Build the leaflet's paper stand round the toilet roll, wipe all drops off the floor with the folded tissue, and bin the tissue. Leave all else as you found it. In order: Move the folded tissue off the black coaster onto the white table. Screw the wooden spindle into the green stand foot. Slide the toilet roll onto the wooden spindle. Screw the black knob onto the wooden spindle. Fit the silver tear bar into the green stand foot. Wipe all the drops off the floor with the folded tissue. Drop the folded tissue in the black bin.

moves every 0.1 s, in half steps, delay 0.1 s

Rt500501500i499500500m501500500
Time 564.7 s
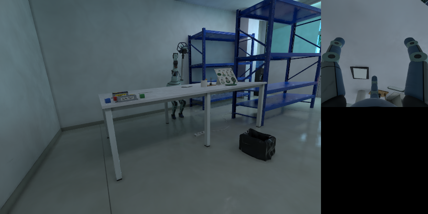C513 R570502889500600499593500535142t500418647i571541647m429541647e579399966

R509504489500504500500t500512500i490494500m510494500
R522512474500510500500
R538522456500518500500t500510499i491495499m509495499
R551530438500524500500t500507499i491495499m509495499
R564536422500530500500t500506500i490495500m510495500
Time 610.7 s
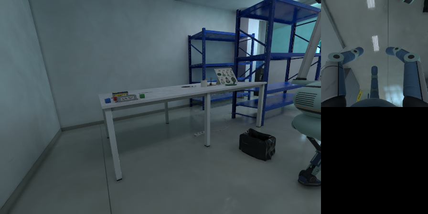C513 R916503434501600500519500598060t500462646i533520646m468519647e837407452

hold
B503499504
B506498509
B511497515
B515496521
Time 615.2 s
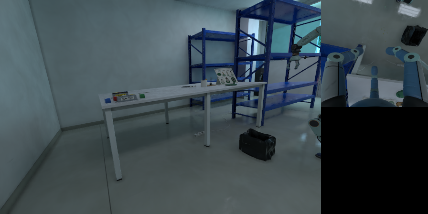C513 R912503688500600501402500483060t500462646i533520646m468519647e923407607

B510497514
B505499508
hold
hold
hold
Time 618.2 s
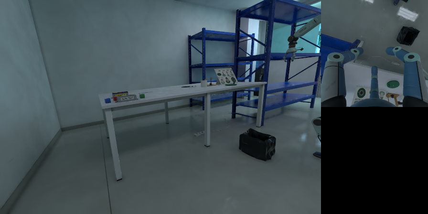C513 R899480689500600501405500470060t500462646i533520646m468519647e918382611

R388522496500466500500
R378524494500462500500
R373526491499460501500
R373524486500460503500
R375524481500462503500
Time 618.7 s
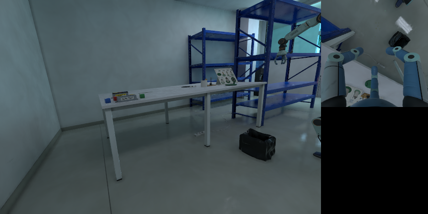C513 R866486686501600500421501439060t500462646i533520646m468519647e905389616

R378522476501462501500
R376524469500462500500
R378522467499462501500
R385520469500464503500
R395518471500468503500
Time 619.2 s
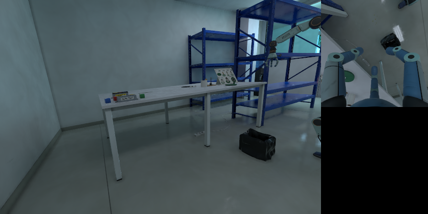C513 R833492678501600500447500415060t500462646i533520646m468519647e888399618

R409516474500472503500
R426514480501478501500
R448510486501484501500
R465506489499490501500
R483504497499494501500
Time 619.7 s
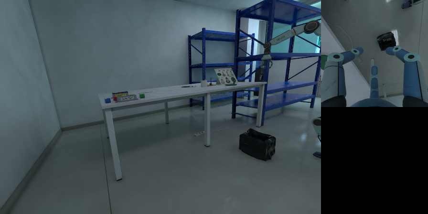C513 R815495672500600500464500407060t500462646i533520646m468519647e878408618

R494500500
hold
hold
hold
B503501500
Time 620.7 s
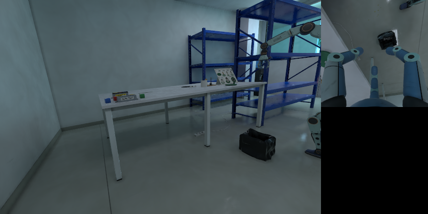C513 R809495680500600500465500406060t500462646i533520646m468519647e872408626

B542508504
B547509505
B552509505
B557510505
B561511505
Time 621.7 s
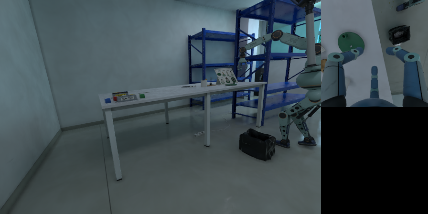C513 R770495729500600500469500405060t500462646i533520646m468519647e836408677

B572513507
B571513507
B570513506
B568513506
B565512506
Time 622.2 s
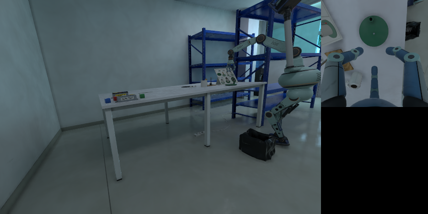C513 R746495759500600500472500404060t500462646i533520646m468519647e813408708

B562511506
B558511505
B554510505
B550509505
B545508504
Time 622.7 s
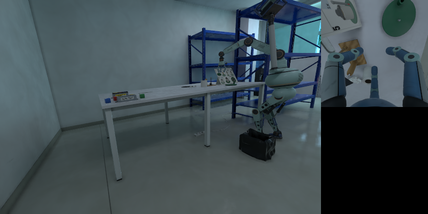C513 R725495781500600500474500404060t500462646i533520646m468519647e793408733

B539507503
B533506503
B526505503
B520504502
B513502501
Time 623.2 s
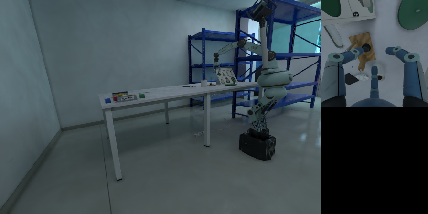C513 R714496794500600500475500403060t500462646i533520646m468519647e783408746

B506501500
hold
hold
hold
hold
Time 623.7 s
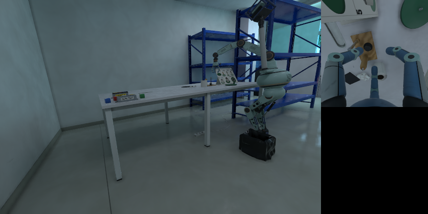C513 R713495795500600500475500403060t500462646i533520646m468519647e782408747

hold
B504503500
B512510499
B523519498
B531525497
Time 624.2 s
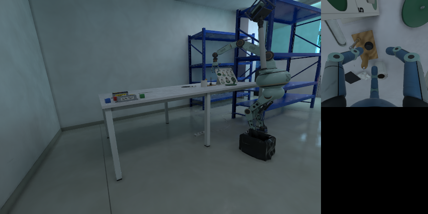C513 R709495797499600500474500403060t500462646i533520646m468519647e776408749

B533526497
B528523497
B520517498
hold
hold
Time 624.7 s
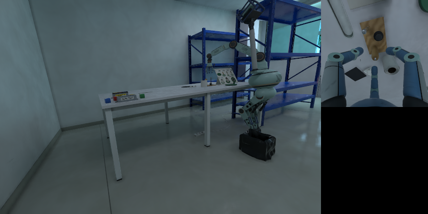C513 R693496806500600500474500404060t500462646i533520646m468519647e761408757

hold
hold
hold
hold
hold
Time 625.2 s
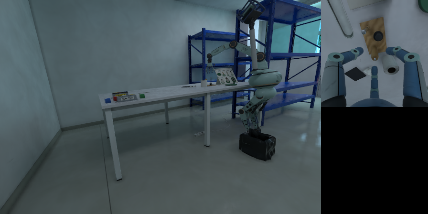C513 R694496805500600500474500404060t500462646i533520646m468519647e762408756

hold
hold
R483510497t500504500i496498500m504497500
R465522489t500505500m505497500
R447534485t500505500i496498500
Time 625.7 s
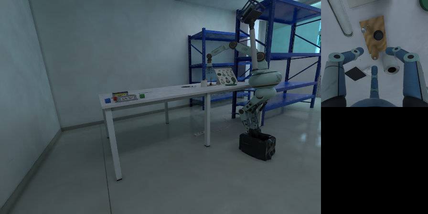C513 R691498804500600500473500404054t500465646i531518646m470517647e759411756

R437544483t500504500i496498500m503499500
R441558484t500503499i496497499m505497498
R455568488t500511497i486492496m515492495
R476576492t500503499i497498499m504498499
R493580498t500498501i502501501m496502501
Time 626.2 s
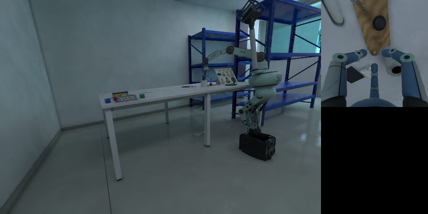C513 R678514800500600500474500404032t500475645i521512644m481511644e749428757

R501572501m492504503
R500560500i504502502
R500542500i502501501
R500528500m499501500
R500512500
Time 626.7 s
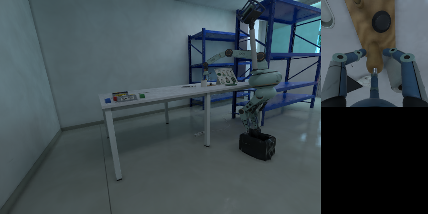C513 R678528800500600500474500404045t500470646i527515647m474515647e747435758

hold
R500500500
hold
hold
Rt500504500i496497500m504497500
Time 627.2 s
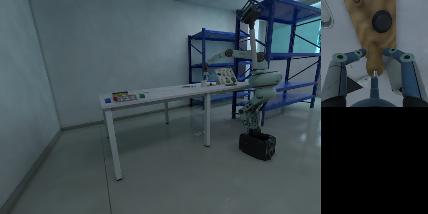C513 R678529800500600500474500404045t500470646i527515647m473516647e747435758

hold
Rt500504500i495497500m504497500
Rt500504500i495498500m504498500
Rt500504500i495498500m504498500
Rt500504500i500500499m505498500
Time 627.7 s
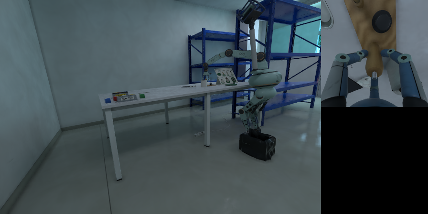C513 R678529800500600500474500404034t500475647i521513647m479512647e747435758

Rt500503499i494496498m505497498
Rt500512495i483489491m516491492
Rt500516492i477486487m521488488
Ri478488488m520489489
Rt500516493i479488489
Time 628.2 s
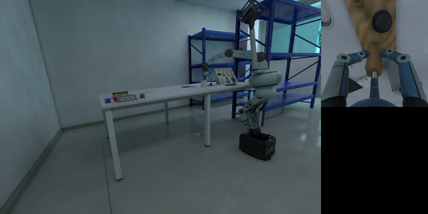C513 R678529800500600500474500404030t500477646i520512646m481511646e747435758

hold
Rm519488489
hold
hold
R501482499
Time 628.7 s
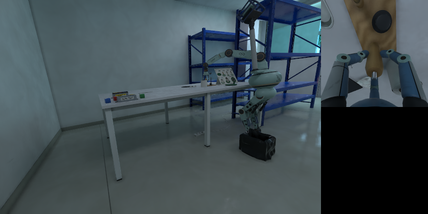C513 R678529800500600500474500404030t500477646i520512646m481511646e747435758

R506464497
R517444489500494500500
R536434480500486500500t500517492i480486488m520488488
R563432465500476500500t500520490i478484486m523486486
R586440451500468500500t500522489i475482484m525484484
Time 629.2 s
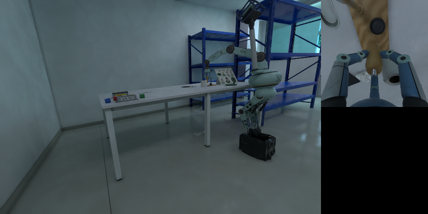C513 R685515796499600500483500401029t500476646i519512646m481512646e754417755

R599454442499464499500t500523488i474482483m525483483
R606466438499462499500
R608482436499462499500
R609492435499460499500
R609498435499460499500i475481483
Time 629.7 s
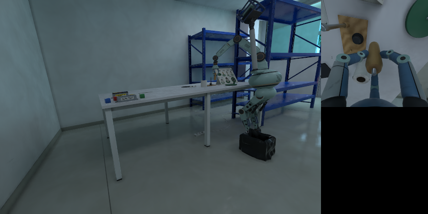C513 R713507780499600500518501402029t500476646i518512646m481511646e773391745

R609500435499460499500
R608504436499460499500
R605510436500460497500
R596518439500462497500
R588524444499464499500
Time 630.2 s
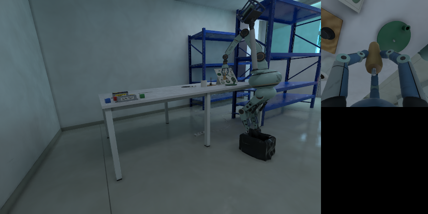C513 R742509763499600501553501415029t500476646i518512646m482511645e789378736

R572524457499470499500
R557520465499476499500i476480483m524482484
R540514473499484499500
R527510482499490499500
R514504492499494499500
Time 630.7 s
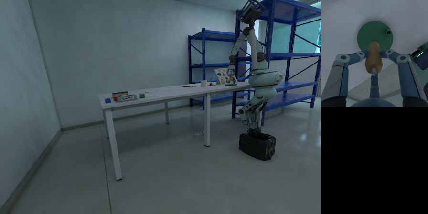C513 R756514754500600500569500427029t500476646i519511646m482511645e794376734

hold
hold
hold
hold
R500500500500514500500
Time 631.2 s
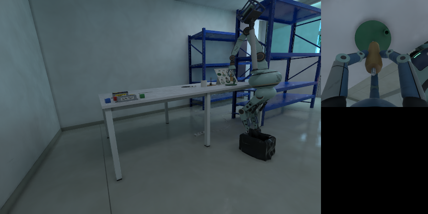C513 R757515754500600499570499428029t500475646i519511646m482511645e794376734

R499500501501530499500t500524488m523482485
R497500500501546499500
R497498500503560500500
R497498500503568500500
R497498500501572499500
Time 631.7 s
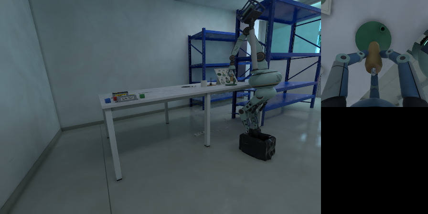C513 R756514754500600501531501405029t500475646i519511646m482510646e794376734

R496500501501574499500
R496500501501574499500i477481484m522482485
R497498500500570500500
R497502500500562500500
R499518501500542500500
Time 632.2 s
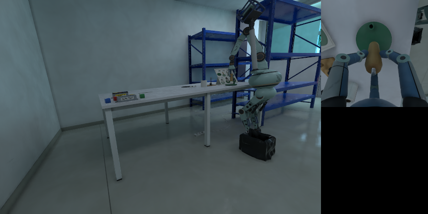C513 R755515754501600501466501406029t500475646i519511646m482510646e793376734

R499534501500520500500
R500534500
R500524500500502500500
R500512500
hold
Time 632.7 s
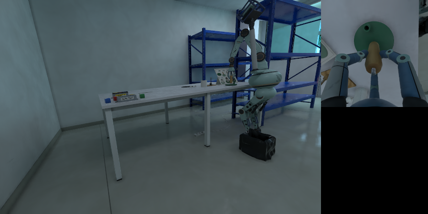C513 R755522755502600500457501410029t500475646i519511646m482510646e787380738

hold
hold
Rt500525487i478480484m521482485
hold
hold
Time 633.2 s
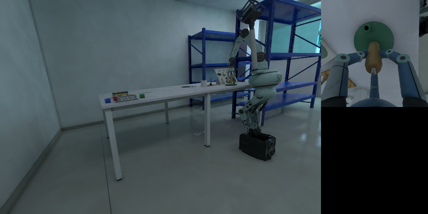C513 R755522755501600500458501409029t500475646i519511646m482510645e787380738

R500500500
hold
R500504500
R500506500i478480485m520482486
R500506500
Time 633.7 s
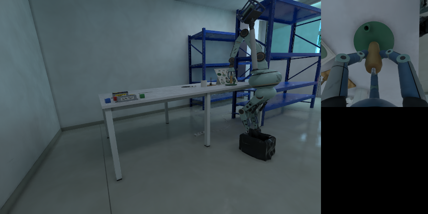C513 R755522755501600500457501409029t500475646i519511646m482510645e786380739

R500506500
R500508500
R500508500
R500506500
R500506500
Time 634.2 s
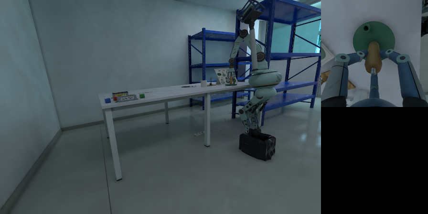C513 R755524755502600500458501409029t500475646i519510646m481510645e785381740

R500506500
R500500500
hold
Ri479480485m519482487
hold
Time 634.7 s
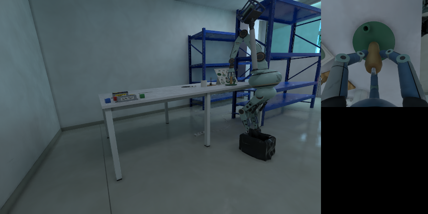C513 R755525755501600500458501409029t500475646i519510646m481510645e785382740

hold
hold
R500500500500502500500t500525487i480481486m517482488
R500500500500506503500t500523488i483482488m515484490
R501500501500512503500t500522490i485483490m513485492
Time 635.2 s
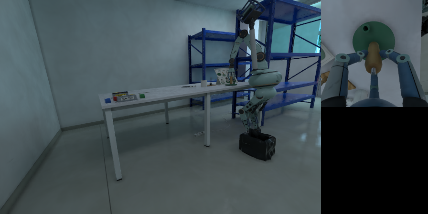C513 R755525754501600500456501410029t500475646i519510646m481510645e785381740

R500502503500520500500t500521490i486484491m511485492
R500502503500526500500t500520491i487485492m511485493
R500500503500528500500m510486493
R500502503500536500500t500519491i488485492m509486493
R501502501500554500500
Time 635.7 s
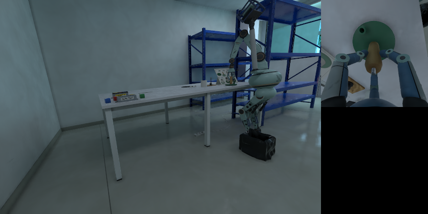C513 R755525755500600500435500424030t500475646i520510646m481510646e785381740

R501502501501574501500t500519492m509487494
R501502501500592500500
R501500501500602500500t500518492i488486493
R501502501500608500500
R503502500500610500500
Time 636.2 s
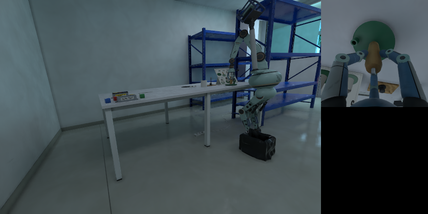C513 R755525755499600500400499498030t500475646i519510646m480509646e785381740

R503502500500610500500
R501502499499606499500
R501502499499604499500
R501500499500608500500
R502500496500608500500
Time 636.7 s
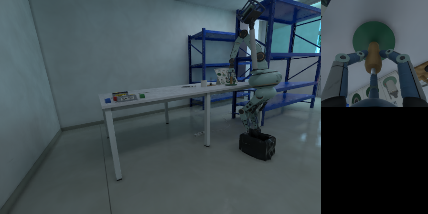C513 R755525756499600500444499583030t500475646i519510646m480509646e785381740

R500502497500610500500
R500502497499608499500
R499500496500606500500
R499502496500606500500
R497502497500606500500t500519491
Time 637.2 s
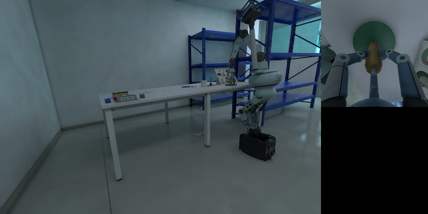C513 R756525755500600500540500591030t500476646i519511646m479510646e785381740

R497500497500608500500
R497502497500608500500t500517492
R496502498500608500500
R496500498500608500500
R496500498500590500500t500518492i487485492m513492494
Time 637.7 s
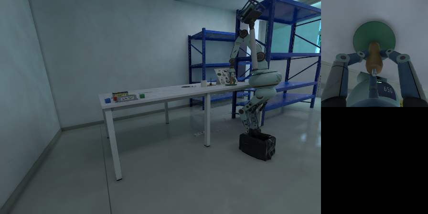C513 R756525755500600500599500514030t500477645i520511647m478506646e785381740

R497502500499556501500
R496502501499528501500i486484491m514493494
Rt500516493i485484491
hold
hold
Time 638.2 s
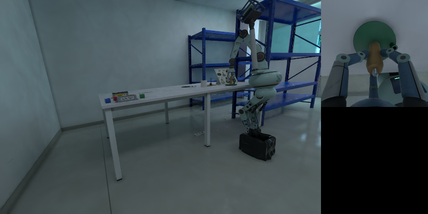C513 R755525755500600500599500486030t500477645i521510647m479507646e785382740

R500500500500500500500t500516492m514493493
hold
hold
hold
R500500500500500500500t500516493m515494494
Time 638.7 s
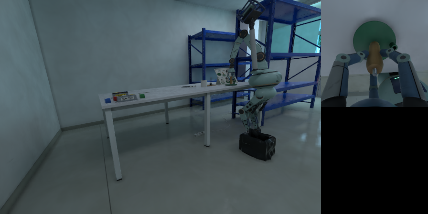C513 R756525755500600500599500486030t500477645i522510647m479507646e785382740

hold
hold
hold
R499502501500496500500t500511495i488490494m511496496
R497502503501494501500t500503499i496497499m503499499
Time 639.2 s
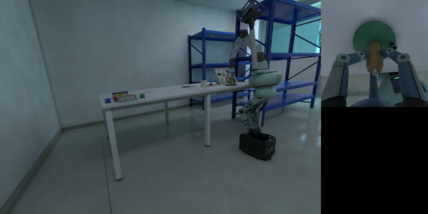C513 R755525755501600500599499487030t500477646i522510647m479507646e785382740

R497502503500490503500t500499500i501500500m499501500
R497502503499486501500t500496500i503501500m498502500
R499502501500480500500t500496500i503501500m498502500
R499502499500472500500t500498500
R500500500500450500500
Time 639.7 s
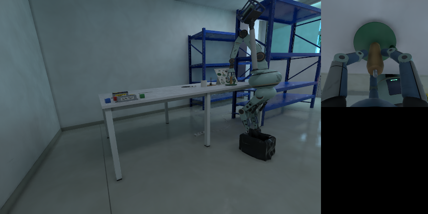C513 R755525755500600500600500503038t500473646i525512647m476510647e785382741

R500500500500428500500t500501500
R500500500500410500500
R500500500500396500500
R500500500500390500500m500499499
R500500500500390500500
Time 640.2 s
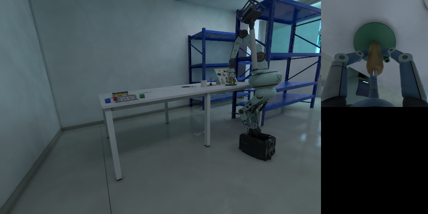C513 R755525755500600501563500578038t500474646i525512647m475510647e785382740

R500500500499390501500
R500500500499388501500
R499500501500390500500
R499500501500388500500m501500500
R500500500500388500500m502501500
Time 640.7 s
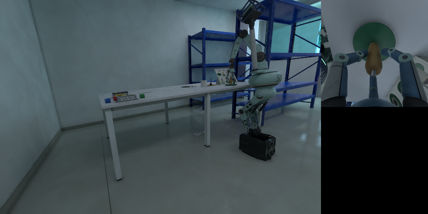C513 R755525755500600500465500594038t500474646i525512647m475509646e785382741

R500500500500390500500
R500500500500390500500m501500500
R500500500500388500500
R500500500500388500500
R500500500500390500500
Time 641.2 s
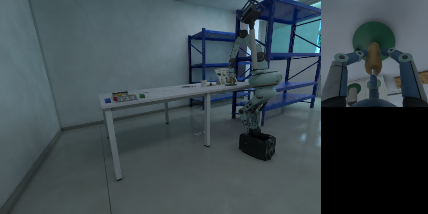C513 R755525755500600500402499518038t500473646i525512647m476510646e785382740

R500500500500388500500m499500500
R500500500500390500500
R499500501500390500500t500501499
R499500501500388500500
R500500500500390500500
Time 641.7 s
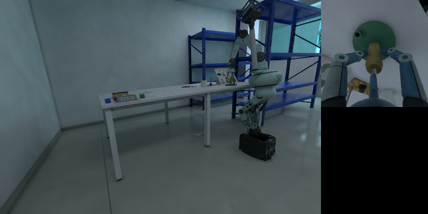C513 R755525755500600500435500424038t500474645i525512647m475510646e785382741

R501500499500390500500t500501500
R500500500500390500500
R500500500500388500500
R500500500500390500500t500499500i501501499m499502500
R500500500500390500500t500498501
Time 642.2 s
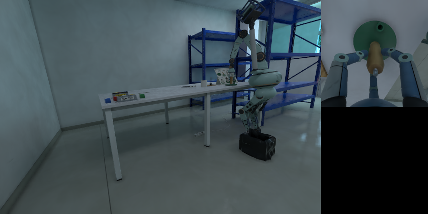C513 R755525755500600500532500405038t500474645i525513647m475510646e785382741

R500500500500396500500t500498501i500501500m500503501
R500500500500408500500t500498501i500501500m500503500
R500500500500444500500m500502500
hold
Rt500499500m500501500
